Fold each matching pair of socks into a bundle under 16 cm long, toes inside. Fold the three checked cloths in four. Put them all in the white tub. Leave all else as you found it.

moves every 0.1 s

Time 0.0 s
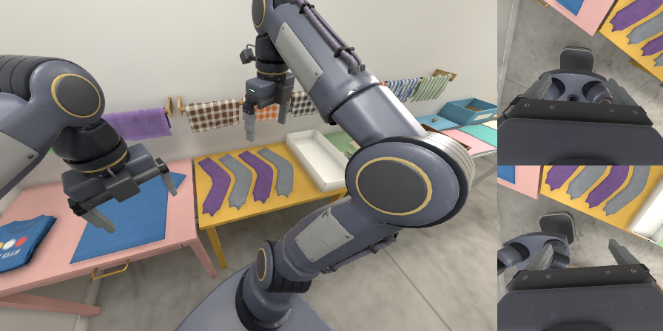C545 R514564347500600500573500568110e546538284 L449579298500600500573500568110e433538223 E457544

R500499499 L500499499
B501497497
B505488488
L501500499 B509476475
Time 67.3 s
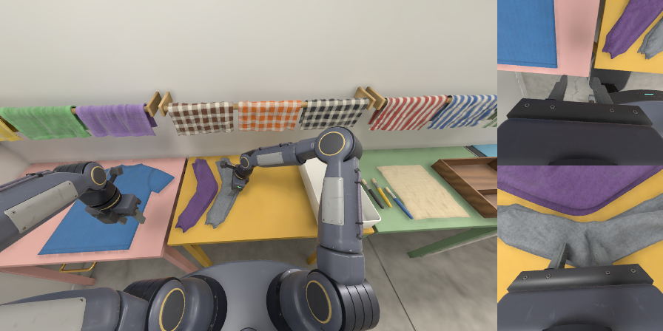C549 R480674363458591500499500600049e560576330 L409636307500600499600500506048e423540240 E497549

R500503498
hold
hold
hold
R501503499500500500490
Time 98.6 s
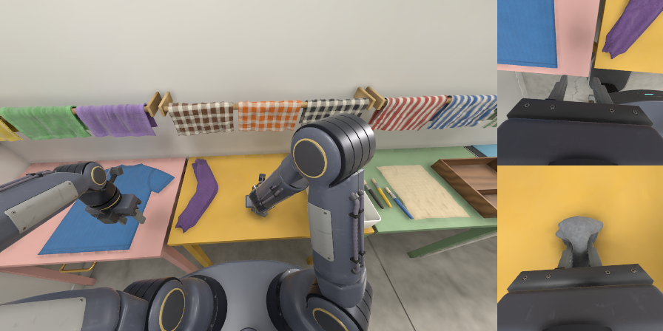C549 R513673344500591542600499501024e534547299 L409636307500600499600500506048e423540240 E497549

R500501499
hold
hold
hold
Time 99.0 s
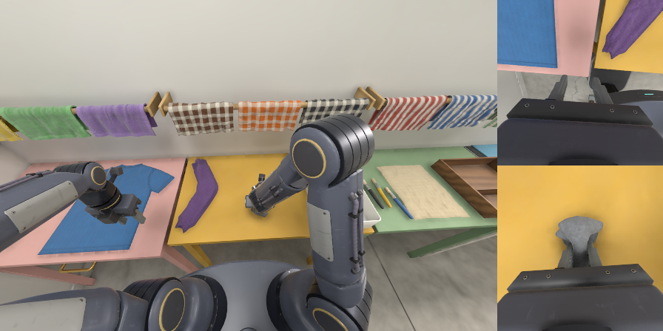C549 R513673344500590543600499501024e533547299 L409636307500600499600500506048e423540240 E497549

R500496499
R501491500
R502484501
R503477501500500501506
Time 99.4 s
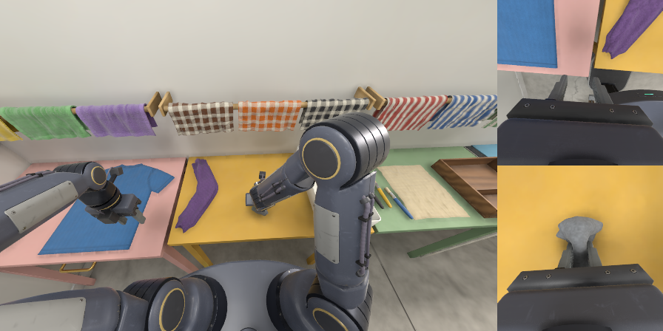C549 R514668345500591542600499501024e536545297 L409636307500600499600500506048e423540240 E497549

R504473502
R506474502
R509475503
R512477504
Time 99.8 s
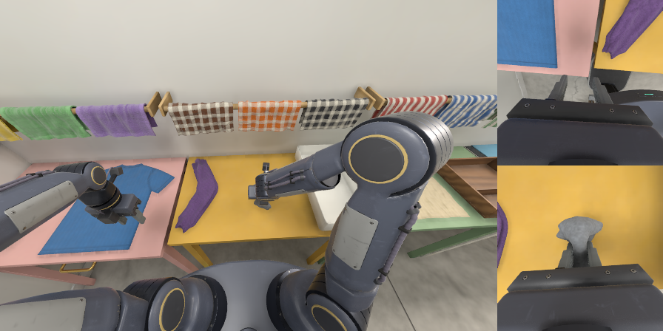C549 R516657346499591542600500501024e549541291 L409636307500600499600500506048e423540240 E497549

R516478506
R519480507
R523481509
R525483509
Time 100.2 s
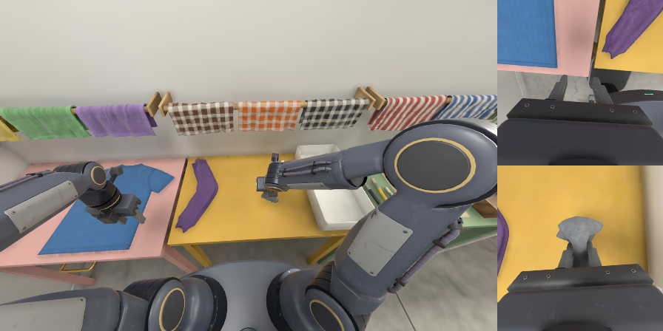C549 R525649350499591542600500501024e561539286 L409636307500600499600500506048e423540240 E497549

R526485510
R523489508
R518493506
R512495504
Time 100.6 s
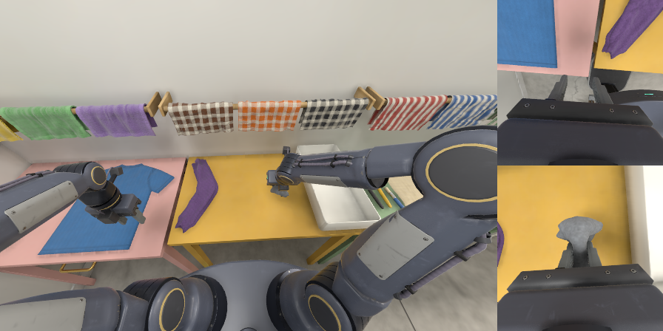C549 R533646353499591542600500501024e568539282 L409636307500600499600500506048e423540240 E497549

hold
R502499500
hold
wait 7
R501499499
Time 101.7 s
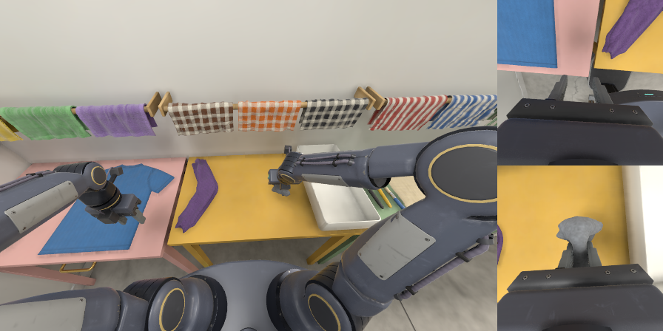C549 R534645353499591542600500501024e569539282 L409636307500600499600501506048e423540240 E497549

R504498500
R508497502
R516496505
R522496507
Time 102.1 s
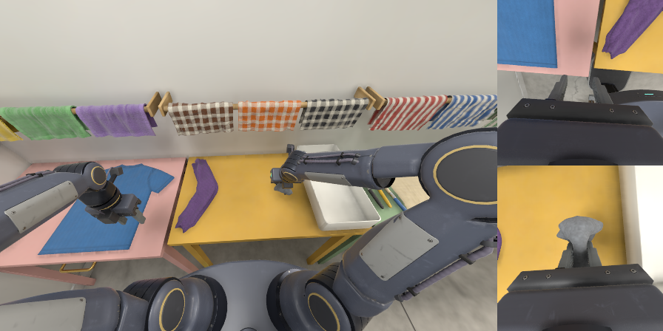C549 R537644355499591542600500501024e570539281 L409636307500600499600500506048e423540240 E497549

R527496509499499500500
R529495511
R529495512
R530496512
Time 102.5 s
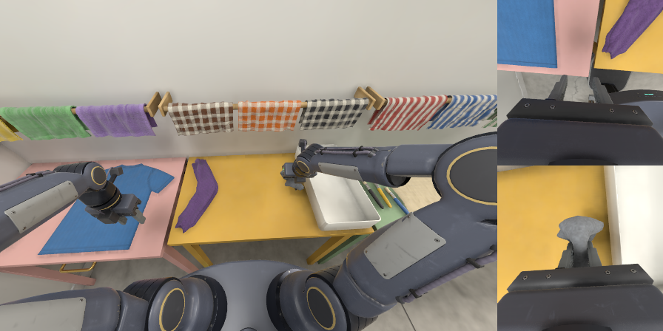C549 R549643359499591541600500502024e575540280 L409636307500600499600500506048e423540240 E497549

R529497512
R529497513
R529498513
R529498513500499500500
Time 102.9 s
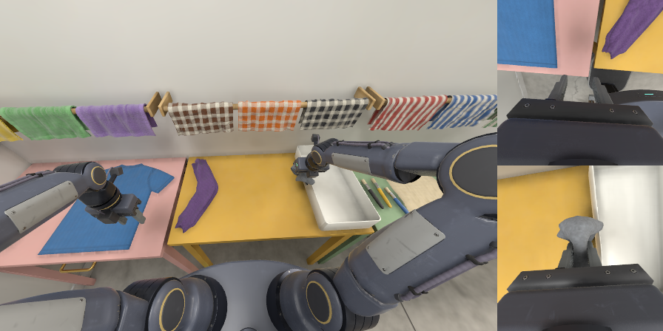C549 R561642365499591541600500502024e578541281 L409636307500600499600500506048e423540240 E497549

R529498513
R529499514
R529500514
R530501514
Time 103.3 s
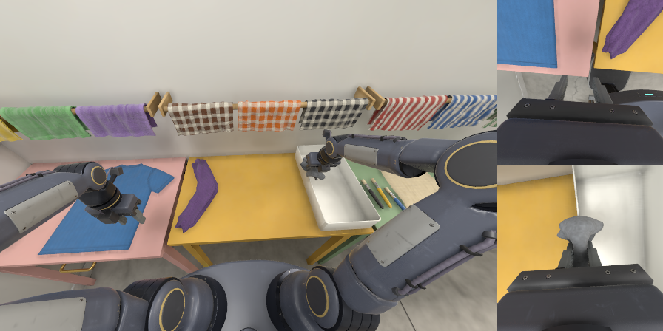C549 R573642371498591541600500503024e581543283 L409636307500600499600501506048e423540240 E497549

R531501515500499499500
R531502515
R530503515
R529503516
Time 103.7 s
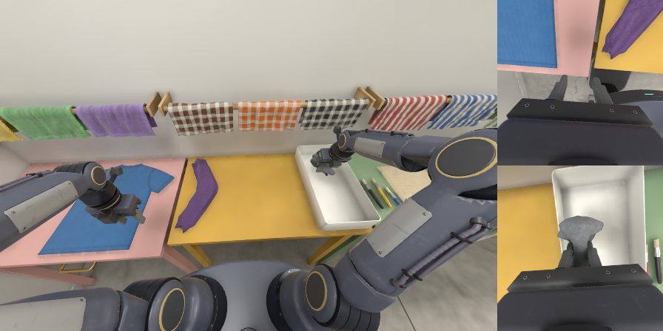C549 R586643378499591541600500504024e585547288 L409636307500600499600501506048e423540240 E497549

R527503517
R526504517
R524506517
R522506517500499500500
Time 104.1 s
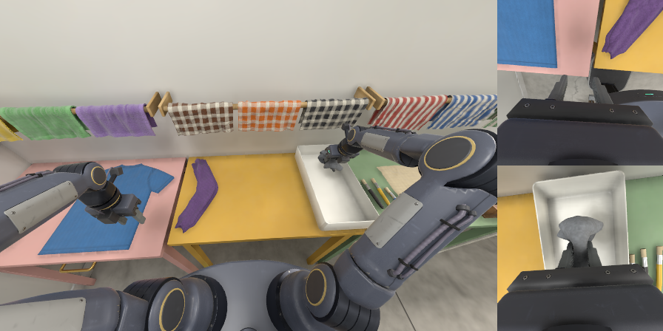C549 R597645386499591541600500504024e589552295 L408636307500600499600501506048e423540240 E497549

R518507518
R516509519
R514514522
R514518523
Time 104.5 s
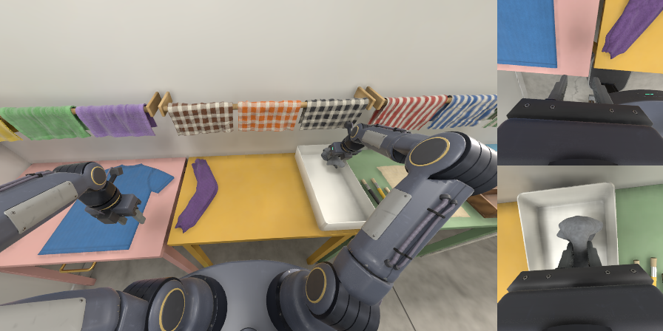C549 R604650394498591540600500505024e592559303 L408636307500600499600501506048e423540240 E497549

R512522523
R509524521
R505525516
R502525512
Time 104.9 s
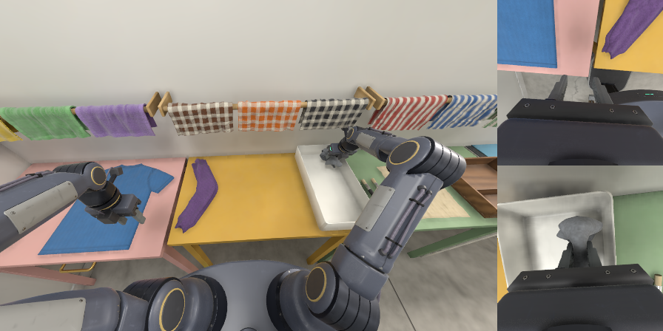C549 R608660403498592540600500505024e594570312 L408636307499600499600501506048e423540240 E497549

R500524508
R499523505
R499516503
R499510501
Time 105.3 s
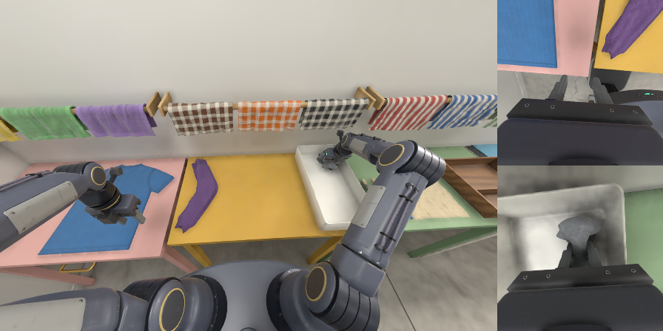C549 R608670406498591540600500504024e595576316 L408636307499600499600501506048e423540240 E497549

R500504500
hold
hold
hold
R499501499
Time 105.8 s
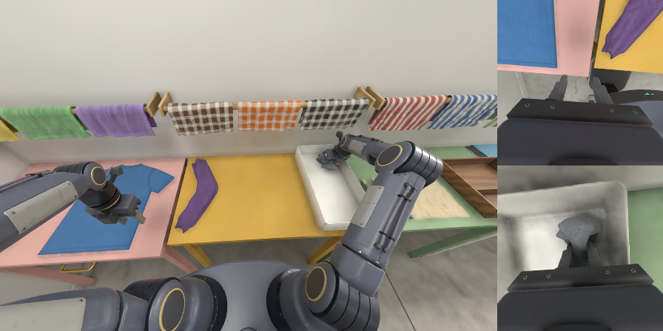C549 R608671407499591541600500504024e595577317 L408636307499600499600501506048e423540240 E497549

R499502499500500501522
R500502499
R500501499500500500500
hold
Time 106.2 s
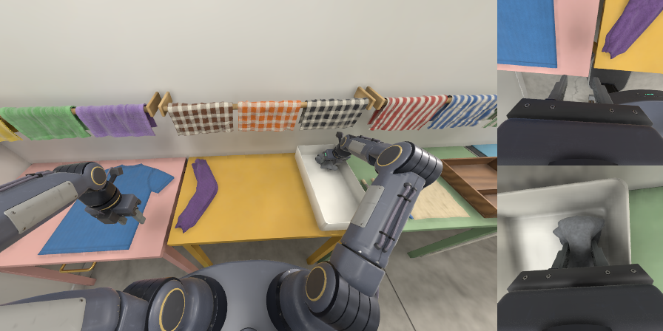C549 R608672407498591541600500504039e595577317 L408636307499600499600501506048e423540240 E497549

hold
R500499499500500500497
hold
hold
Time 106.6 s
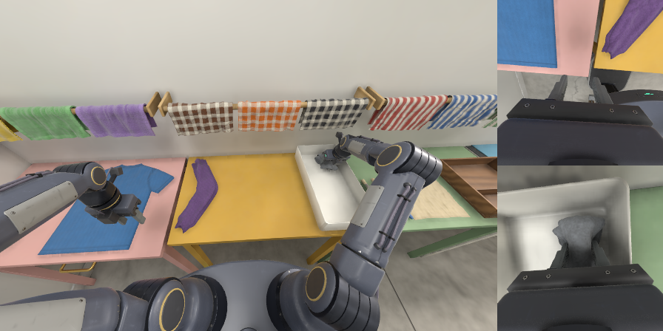C549 R608672406498591540600500504043e595577317 L408636307499600499600501506048e423540240 E497549

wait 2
R500499500500500500527
hold
R500499499
hold
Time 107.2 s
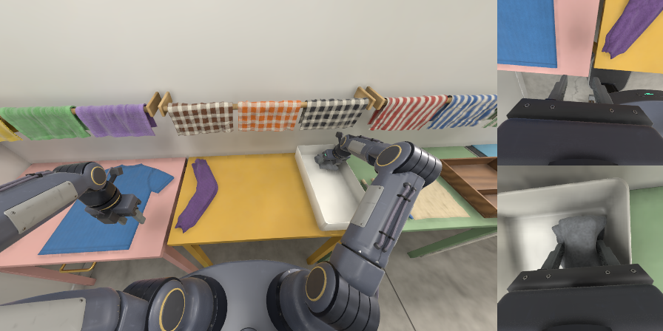C549 R608672406498592540600500504070e595577317 L408636307499600499600501506048e423540240 E497549

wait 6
R499499499
hold
hold
hold
R500495498
R500491497
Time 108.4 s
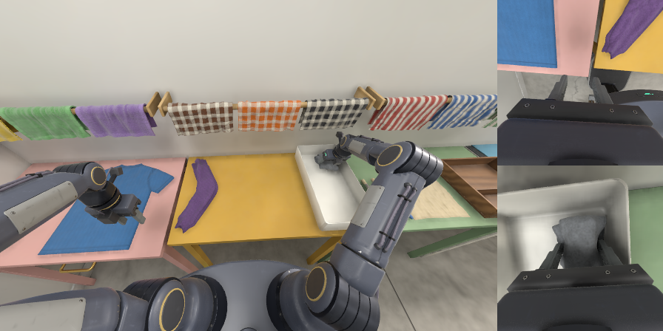C549 R608671406498591540600500504070e595577317 L408636307499600499600501506048e423540240 E497549

R499484495
R499480493
R499475491
R499474489500499500500
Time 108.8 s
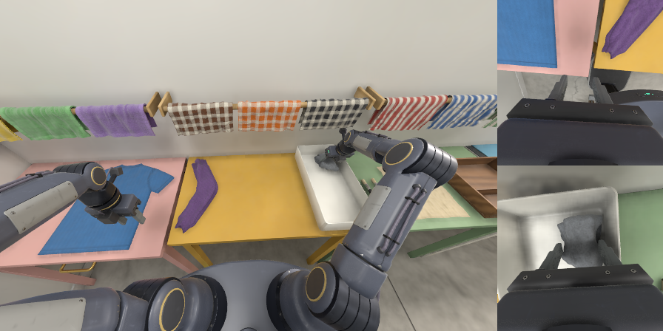C549 R608662403498591540600500505070e595572313 L408636307499600499600501506048e423540240 E497549

R497473487499498500500
R495475486498498500500
R493475485497498500500
R492476484497498500500
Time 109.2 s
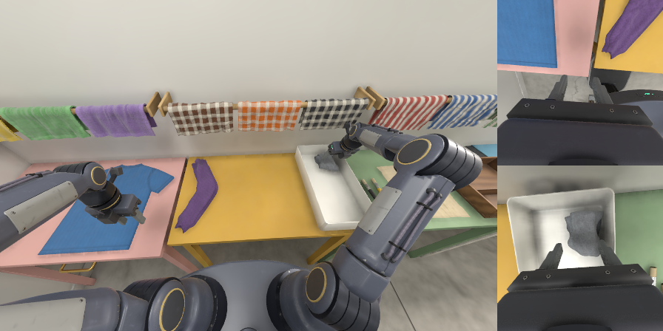C549 R606652398497593538600500507070e593564307 L408636307499600499600501506048e423540240 E497549

R492478485497498500500
R492482486497498500500
R494488489
R496492493
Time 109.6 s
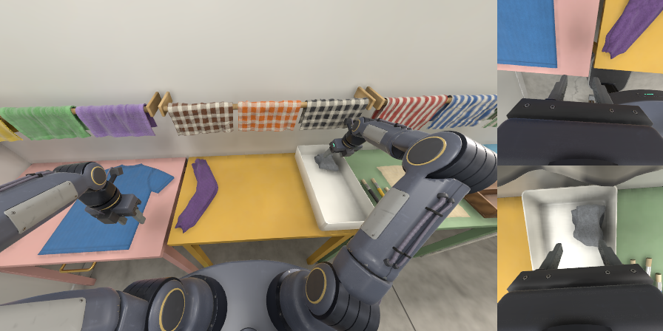C549 R603645393497594535600500509070e591559302 L408636307499600499600501506048e423540240 E497549

R498496496
hold
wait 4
R494498498499498500500
R488497495499497499497
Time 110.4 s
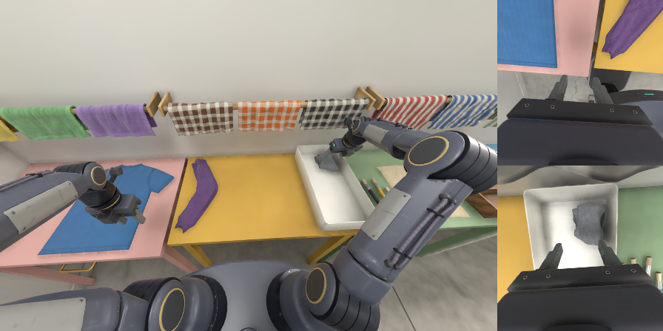C549 R602645392496594534599500510070e591558302 L408636307499600499600501506048e423540240 E497549

R479494492498495499500
R471493489497492499500
R463493487497490499500
R460493486497490499497
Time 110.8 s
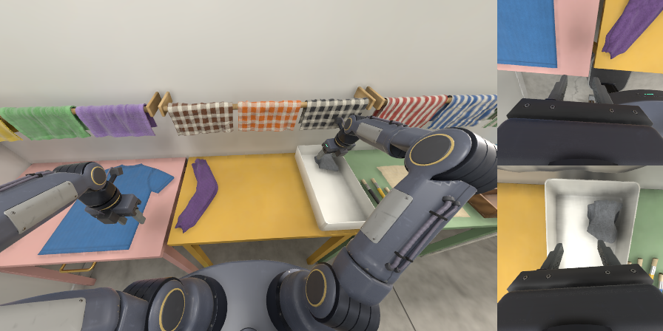C549 R591643388494595530598499521067e588554299 L408636307499600499600501506048e423540240 E497549

R459493486496490499500
R459495486496489499500
R459496486496489499500
R460496487496490499496
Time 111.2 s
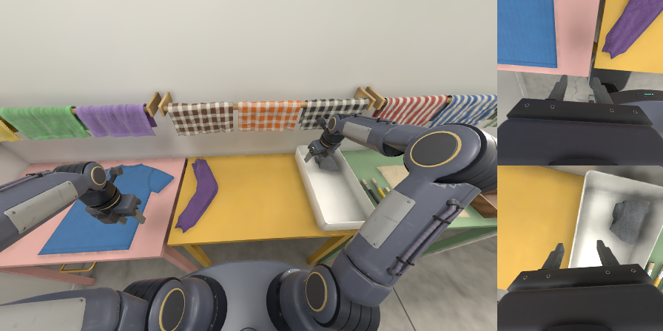C549 R573641383492597524593499536064e583551297 L409636307499600499600501506048e423540240 E497549

R459497488496489499500
R460498488496489500500
R459500488498488500500
R459501489500487501500
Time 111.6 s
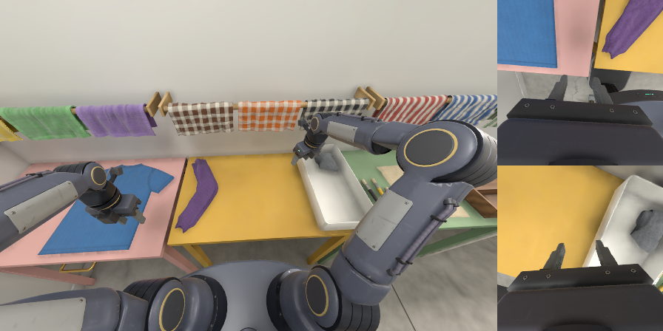C549 R556640378489598518586500550060e579550298 L409636307499600499600501506048e423540240 E497549

R458501489502487502500
R458502489502487503500
R457503489502486503500
R457505490501486502500
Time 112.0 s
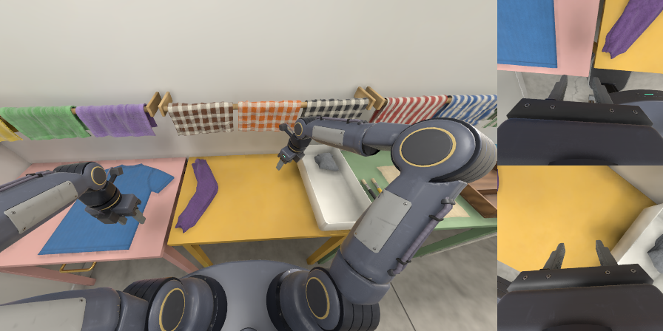C549 R538641374483597518575501566060e577549299 L409636307499600499600501506048e423540240 E497549

R458506490501486502500
R457506490502486502500
R458506490502487502500e493506512
R458507490502486502500
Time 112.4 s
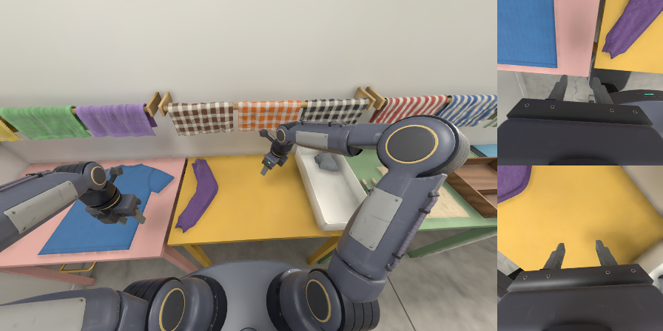C549 R523644370478596516562501578060e573551303 L409636307500600499600501506048e423540240 E497549

R459508491501486503500
R458509491501486503500
R459509491502487502500
R459509491502487502500
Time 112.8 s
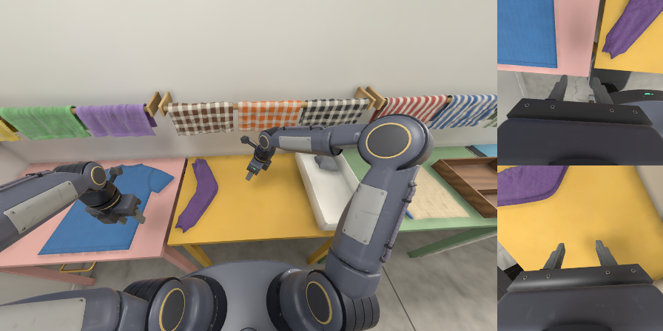C549 R503648366472595512543501590060e568554310 L409636307500600499600501506048e423540240 E497549

R459509492502486503500
R460510493502487503500
R460510493501488503500
R461511493500490503500
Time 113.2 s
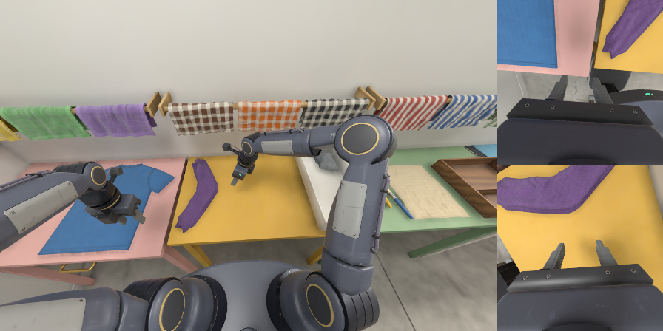C549 R488652363467594509527500596060e560559317 L409636307500600499600501506048e423540240 E497549

R461514494500491503500
R461516494501490503500
R462516494501490503500
R463517494501491503500
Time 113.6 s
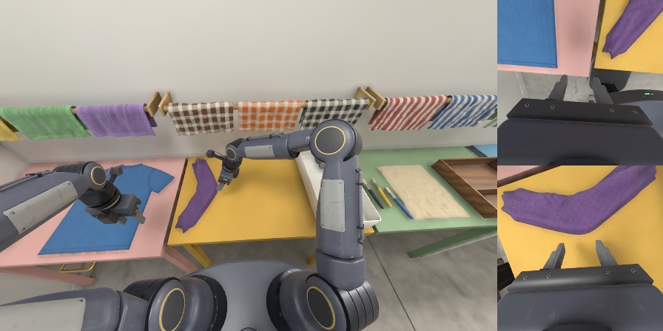C549 R469659361462592503510501599060e551567324 L409636307500600499600501506048e423540240 E497549

R467516494501492503500
R471515495501492503500
R480510497500495502500
R489506498500497501500
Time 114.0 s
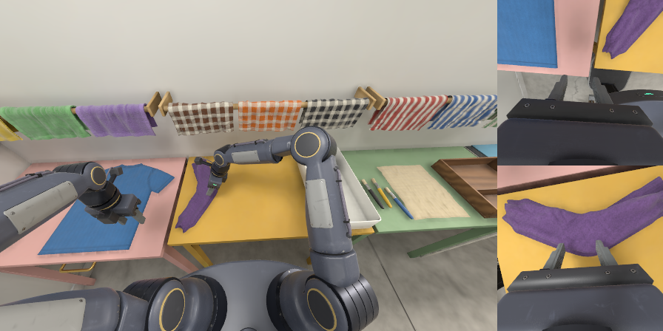C549 R457665359459591499500501600060e543574329 L409636307500600499600500506048e423540240 E497549

R495502498
hold
hold
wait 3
R502499500
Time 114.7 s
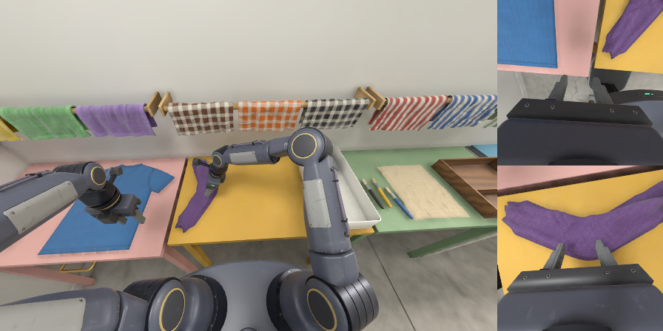C549 R455666359458591499499500600060e542575329 L409636307500600499600500506048e423540240 E497549

hold
hold
R501499499
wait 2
R499502499
R497506499
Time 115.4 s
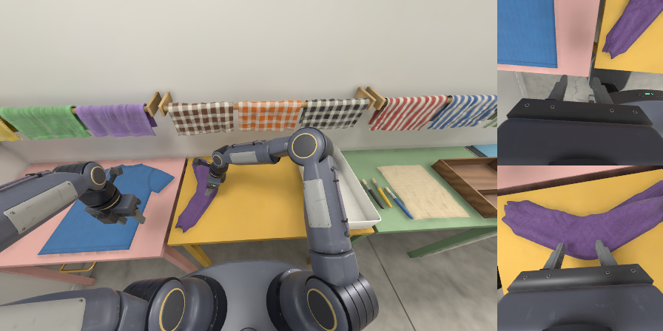C549 R455666359458591499499500600060e542575329 L409636307500600499600500506048e423540240 E497549

R495510499
R494512499501500501500
R495511499
R497507499
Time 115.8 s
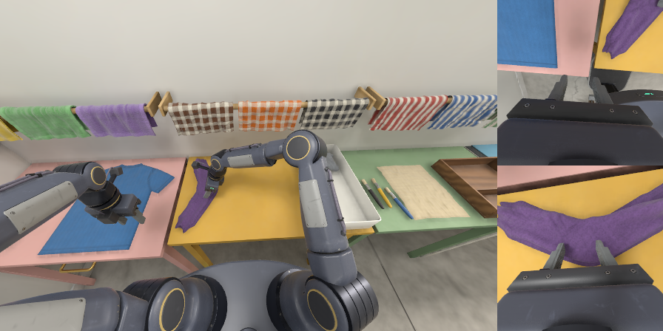C549 R453671359457591500499500600060e539578331 L409636307500600499600500506048e423540240 E497549

hold
hold
hold
R500500500
R500501500
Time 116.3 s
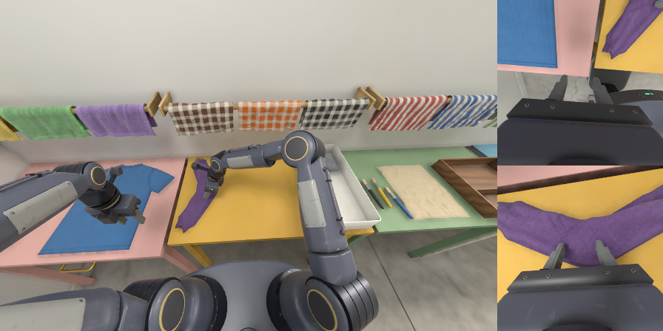C549 R452672359457590500499500600060e538579331 L409636307500600499600500506048e423540240 E497549

R500502499
R499502499
R499502499
R499503499
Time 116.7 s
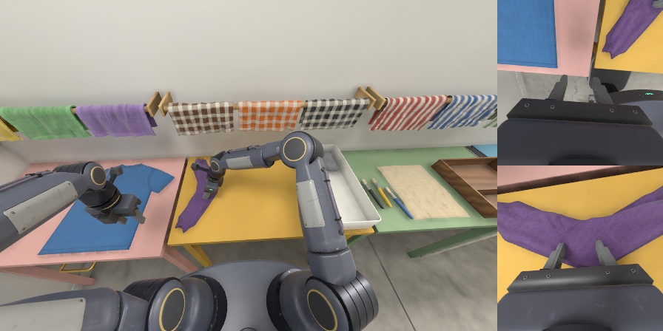C549 R452673359457590500499500600060e538580331 L409636307500600499600500506048e423540240 E497549

R499503499
R499503499
R500503499
R500503499
hold
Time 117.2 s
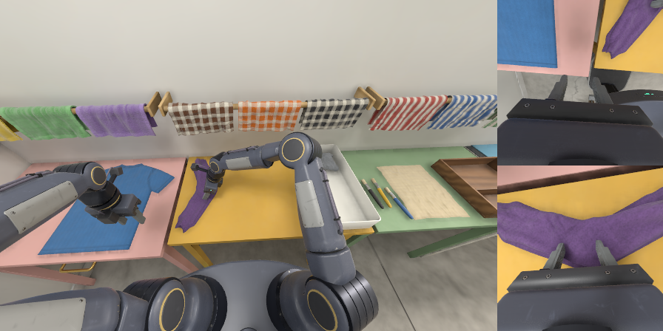C549 R451674359457590500499500600060e537580332 L409636307500600499600500506048e423540240 E497549

hold
R500503499500500500490
R500503499500500500490
R500503499500500500490
R501503498500500500490
R501503498500500500490
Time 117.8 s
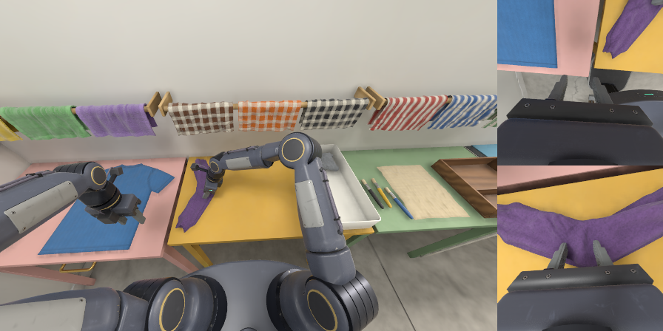C549 R451674359457590500499500600050e537580332 L409636307500600499600500506048e423540240 E497549

hold
hold
hold
hold
hold
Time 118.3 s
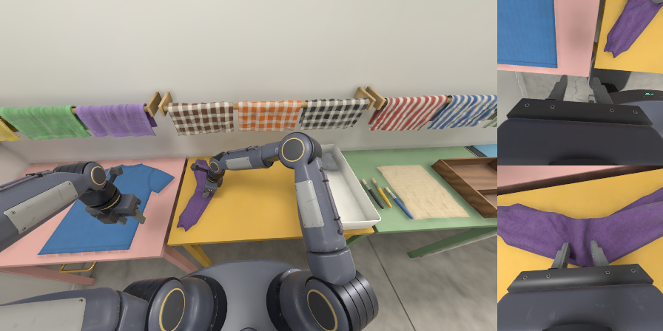C549 R451674359457590500499500600040e537580332 L409636307500600499600500506048e423540240 E497549

R501503498500500499490
R501503498500500499490
R501504499500500500490
hold
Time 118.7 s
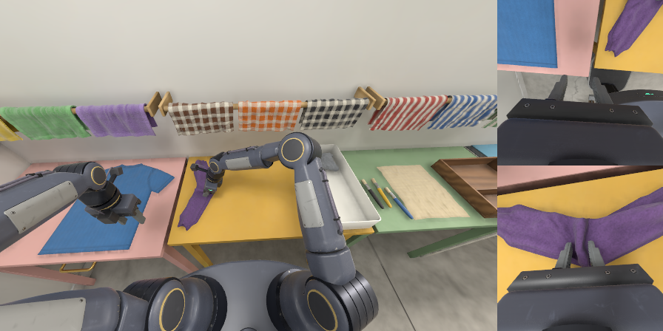C549 R451674359457590500499499600031e537580332 L409636307500600499600500506048e423540240 E497549

hold
R501503499
hold
hold
hold
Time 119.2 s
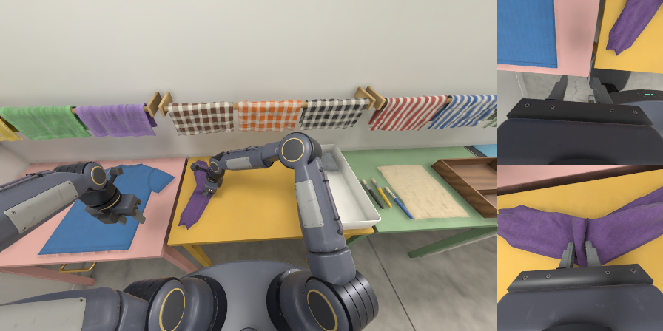C549 R450674359457590500499499600021e537580332 L409636307500600499600500506048e423540240 E497549

R501504498500500499497
hold
hold
R502503498499500500491
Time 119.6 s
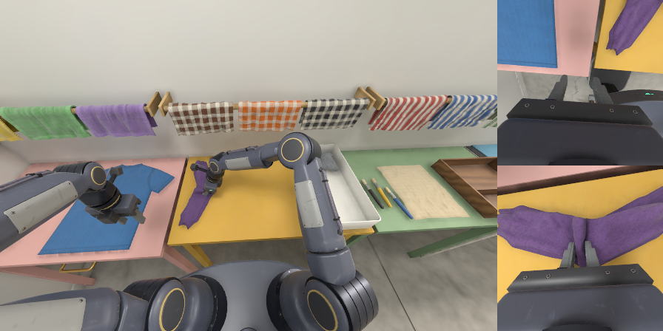C549 R450674359457590500499499600013e536580331 L409636307500600499600500506048e423540240 E497549

R502504498499500500491
R502504498500500500495
R502504498500500499495
R501504498500500499495
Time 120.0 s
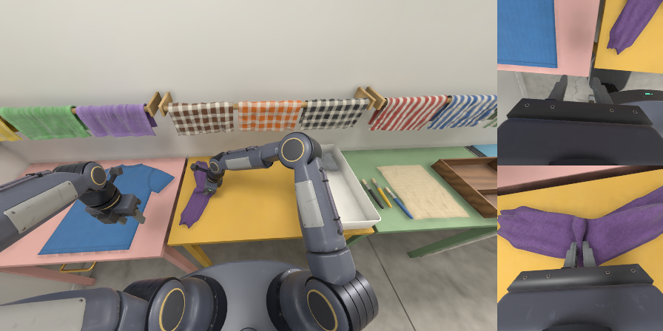C549 R450674359457590500499499600010e537580331 L409636307500600499600500506048e423540240 E497549

hold
R502504499
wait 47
R502500498
R503495498499500498500
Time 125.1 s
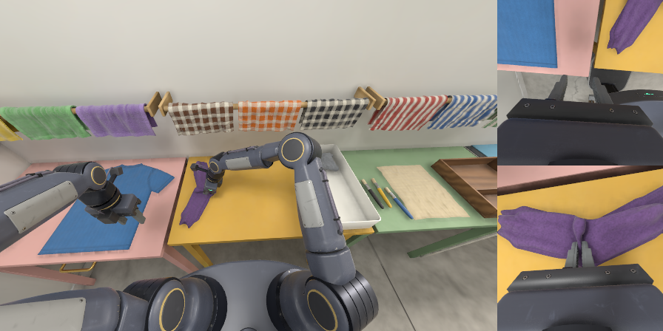C549 R451674359457590500499500600007e537580331 L409636307500600499600500506048e423540240 E497549

R503488499499500497500
R504480499500500497500
R505474499501500496500
R507472499500500495500
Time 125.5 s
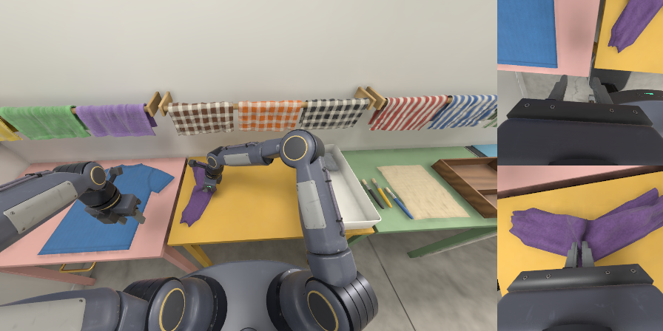C549 R452668359461592499499500600007e537575329 L409636307500600499600500506048e423540240 E497549

R507473499500500495500
R508474499500500495500
R510473497500500495500
R512474496500499495500
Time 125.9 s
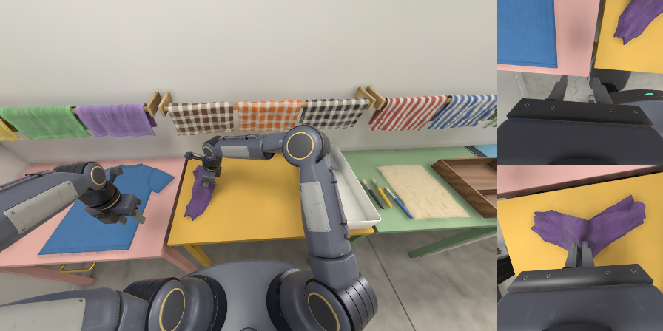C549 R455657359468595499499500600007e537569324 L409636307500600499600500506048e423540240 E497549

R514474494500499495500
R515475493500499495500
R517475492500500495500
R518476491500500494500
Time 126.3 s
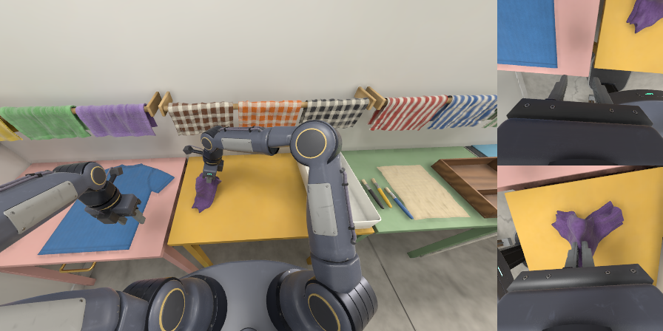C549 R461645356476597499498500600007e540563320 L409636307500600499600500506048e423540240 E497549

R518477490500499494500
R519478489500499495500
R520480489500500495500
R520481489500500495500
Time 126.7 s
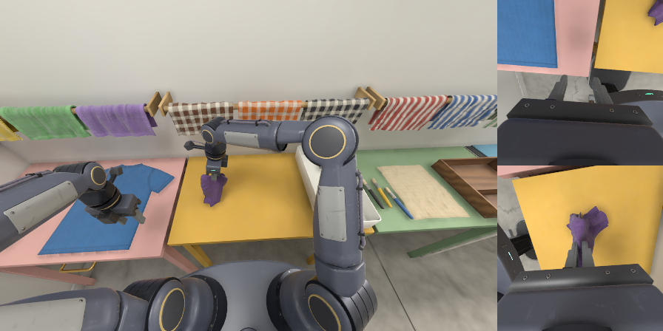C549 R469636352483599499498500600007e544556314 L409636307500600499600500506048e423540240 E497549

R520482489500499495500
R520482489500499496500
R521483488500499497500
R522483488500499497500
